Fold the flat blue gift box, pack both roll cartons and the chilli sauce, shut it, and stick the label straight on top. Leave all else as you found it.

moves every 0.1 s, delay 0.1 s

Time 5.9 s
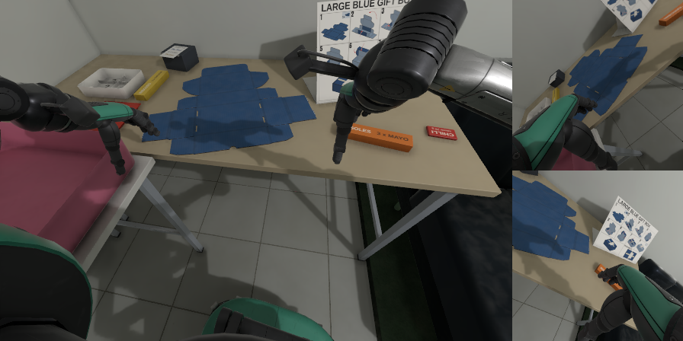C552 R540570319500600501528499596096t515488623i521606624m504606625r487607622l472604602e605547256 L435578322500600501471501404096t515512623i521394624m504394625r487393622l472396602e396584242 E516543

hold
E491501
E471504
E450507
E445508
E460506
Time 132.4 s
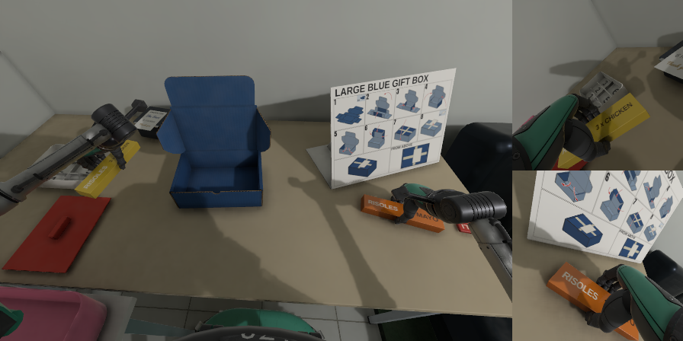C550 R602629317500600501531499595043t514516624i520574626m504574625r487574622l472573609e600593209 L399607339484599507593517467043t515483625i521425625m504425625r488424621l473429609e384563251 E503545

L535479452499527500500
L546483463499529499500
L555489483498528499500
L560494501499526499500
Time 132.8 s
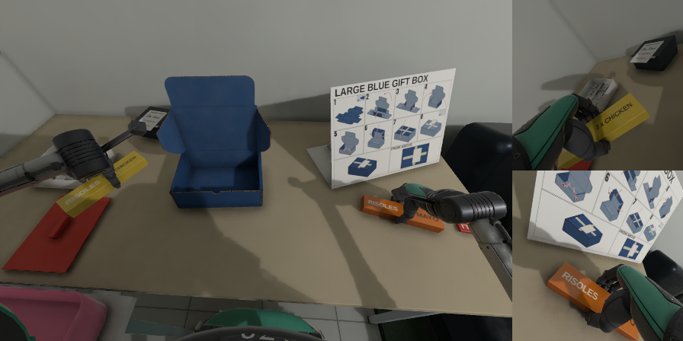C550 R602629318500600501531499595043t514516624i520574626m504574625r487574622l472573609e600593209 L414600322487598512573518434043t515483625i521425625m504425625r488424621l473429609e376548242 E503545

L562498514499524499500e517542522
L561499519500523499500e523542526
L560499520500523499500e527538529
L560500519500522499500e529533529
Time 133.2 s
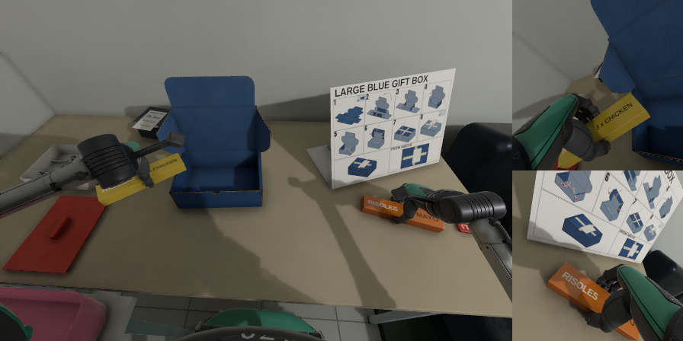C550 R602629318500600501531499595043t514516624i520574626m504574625r487574622l472573609e600593209 L439599327492599514547516413043t515483625i521425625m504425625r488424621l473429609e386566252 E503545

L560500520501522500500e530527530
L561499521501522499500e531521529
L560500521500522499500e532516528
L556499519500520499500e530511526
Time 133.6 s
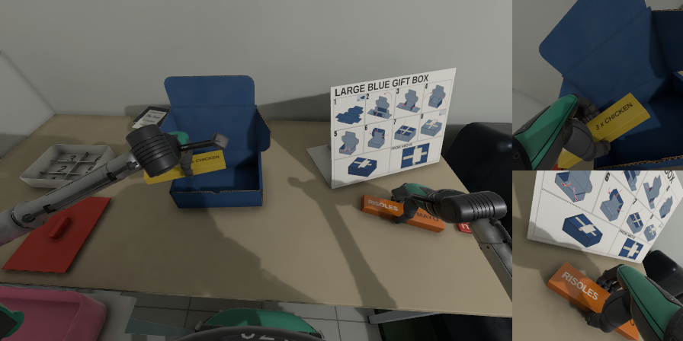C550 R602629317500600501531499595043t514516624i520574625m504574625r487574622l472573609e600593209 L464599336497599516518516403043t515483625i521425625m504425625r488424621l473429609e399575264 E503545

L536500512501513499500
L514500504
hold
hold
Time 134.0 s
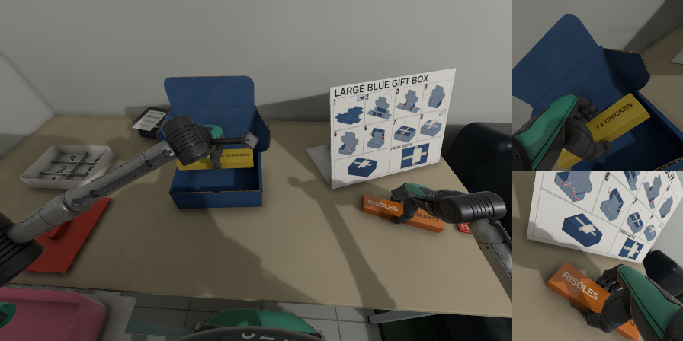C550 R602629317500600501531499595043t514516624i520574625m504574625r487574622l472573609e600593209 L477599340499599517502517401043t515483625i521425625m504425625r488424621l473429609e404577268 E503545

hold
Rt500520496m501495499r501498500l499499500
L500509500
L500525499
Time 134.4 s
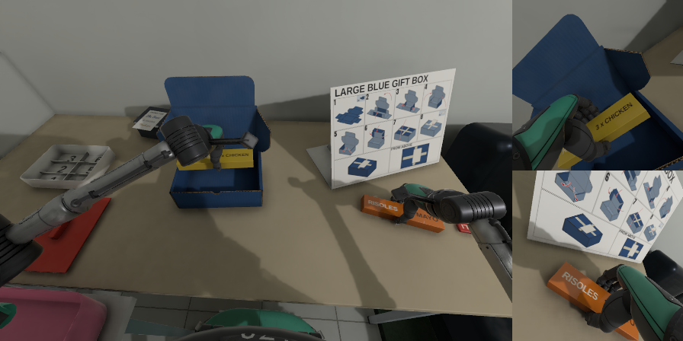C550 R602629317500600501531499595043t515517624i521574625m504574626r488574622l472573609e600593209 L477600340500599517503517401043t515483625i521425625m504425625r488424621l473429609e403577268 E503545

L499539499
L499544500
L500544500
L501542499t499480496i500510499m501506499
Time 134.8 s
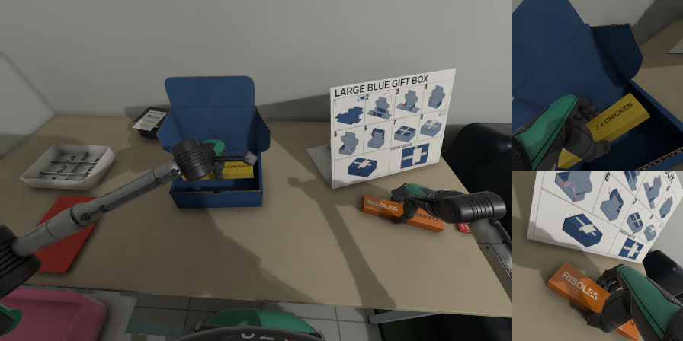C550 R602629317500600501531499595043t515517624i521574625m504574626r488574622l472573609e600593209 L477616340500599516503516401043t515483625i521425625m504425625r488424621l473429609e404582263 E503545

L500535498
L499524499e501503496
L500512500
L500504500
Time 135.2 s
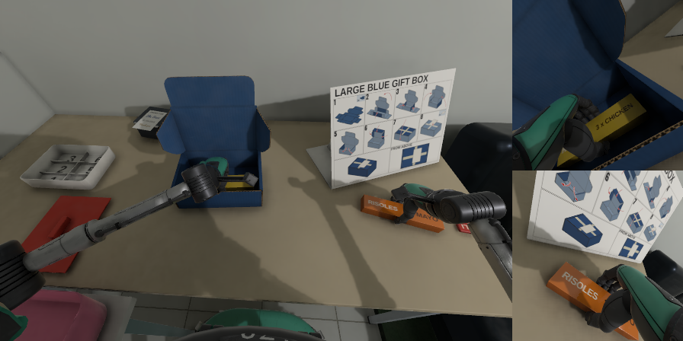C550 R602629318500600501531499595043t515517624i521574625m504574626r488574622l472573609e600593209 L477629340500599517503517401043t515483625i521425625m504425625r488424621l473429609e405584261 E503545

hold
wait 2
L500500500t500490498i500505499m500503499r500501500
Ri500490498m500495499r500497499l501498500 L500499501t500500501i500501500m500501500r500501500
Lt500501500i500499500m500499500r500499500l500499500
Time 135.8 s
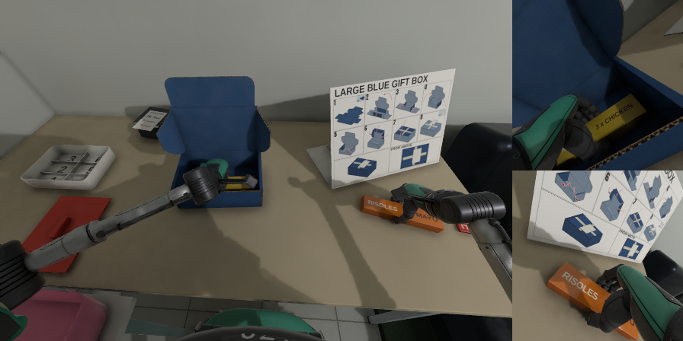C550 R602630318500600501531499595043t515517624i521574625m504574626r488574622l472573609e600593209 L477629340500599517503517401044t514484624i521425625m504424625r488424622l473429609e405584261 E503545

R500497500 L500495501t500501500i500498500m500498500r500498500l500498500
R500485500 L500484501t500501500i500497500m500497500r500497500l500497500
R497471500 L499469501t500502500i500497500m500497500r500497500l500496500
R484459500500499500500 L498452499500501500500t500507500i500492500m500492500r500492500l500487500
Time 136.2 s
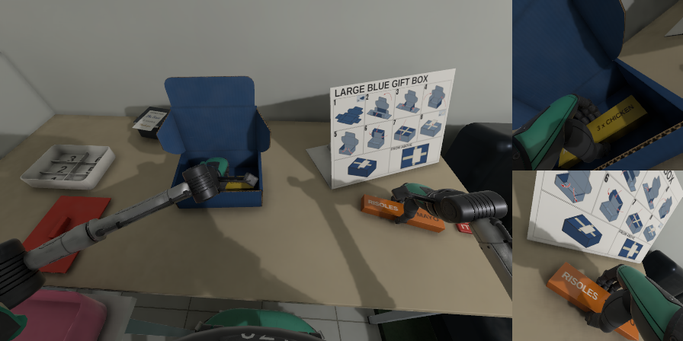C550 R602626317500600501531499595043t515516624i521574625m504574626r488574622l472573609e601592210 L477625341500599517503517401049t514487625i521423625m504422626r488421622l473426609e404583262 E503545

R469456499500498499500 L495440496499502499500l500486500e490482511
R452463499500496499500 L487436490498503496500i500494500e480475505
R439475498500495500500 L478439483496505493500t501501500l500497500
R433481498500495501500 L467446478495507491500
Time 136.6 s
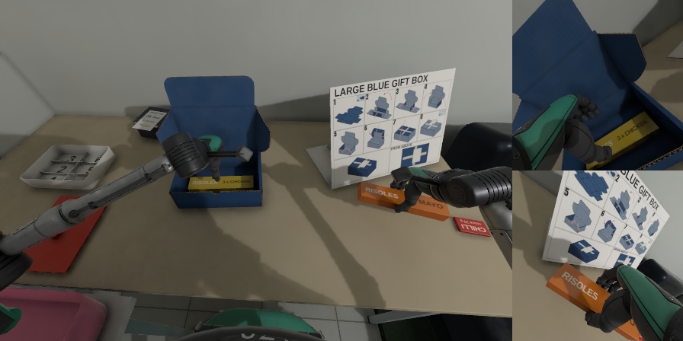C550 R587610317501600502527498596043t515516624i521574625m504574626r488574622l472573609e601593216 L473601338504599515500515401063t514493625i521415625m504415626r487414622l473412609e396573263 E503545

R435482498499495500500 L459454476494509489500
R444484498499496500500 L456468480495509490500
R453487499500496500500 L458480486495507491500l500499500
R458489499500496501500 L460488491495507491500
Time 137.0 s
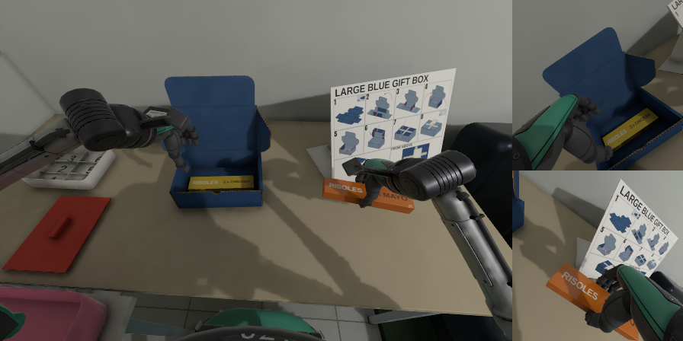C550 R563604316501600501521499598043t515516624i521574625m504574626r488574622l472573609e596597228 L458585329519598507491509401063t515492625i521415625m504415626r487414622l473413610e378551246 E503545

R456490502500497501500 L458492494495508491500
R452491505500497500500 L452495497495507491500e497418464
R447492508500496500500 L446497505495506490500e501459474
R442494513500495500500 L445498522495508486500e498511495
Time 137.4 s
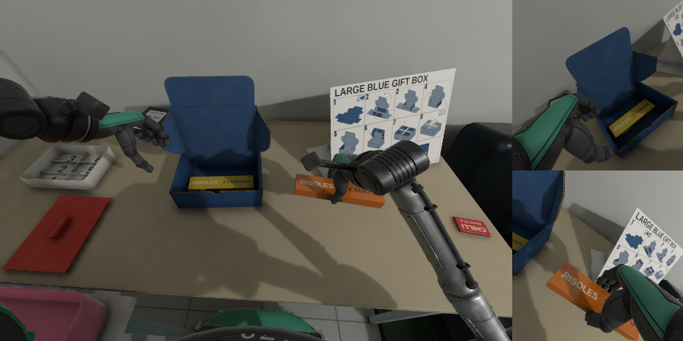C550 R543600317500600501517499599043t515516624i521574625m504574626r488574622l472573609e585599241 L440582326531595498481504402063t515492625i521415625m504415626r488414622l473411609e375522232 E503545

R438496517500495501500 L456500538494511483500
R438498521500495500500e462495536 L482502550494511484500
R442500521500495500500e472488539 L505503555494510487500
R443500522500495501500e482477545 L518503558495508490500
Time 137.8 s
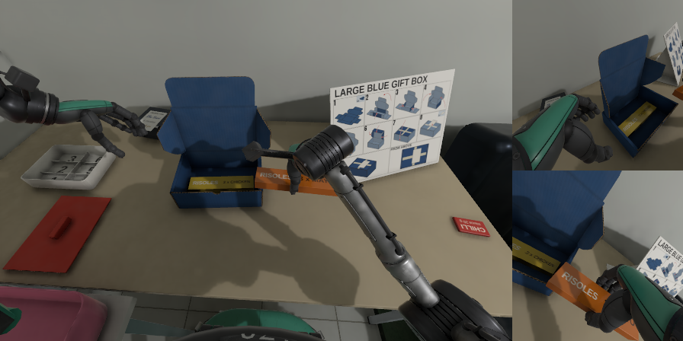C550 R519599324501600501510499600043t515516624i521574625m504574626r488574622l472573609e571597257 L428582342549586485468501405063t515492625i521415625m504415626r487414622l473411609e379547249 E503545

R441500523500495501500e484468549 L521502556495507491500
R439499524501496501500e475467543 L516501537497504494500
R437499524501496501500e462474531 L507500515
R435499522500495501500t501520496r500498500l499499500e457473526
